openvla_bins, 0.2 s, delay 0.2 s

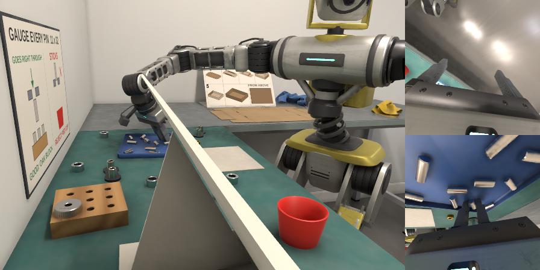R -129 7 957, 32 73 60, -74 -21 64, 18. L 501 57 345, -3 96 28, 71 22 -67, 110. Base. Camera 1096, 3 -96 -28

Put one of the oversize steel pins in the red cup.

128 128 128 128 128 128 0 128 128 128 128 128 128 255 128 128 128
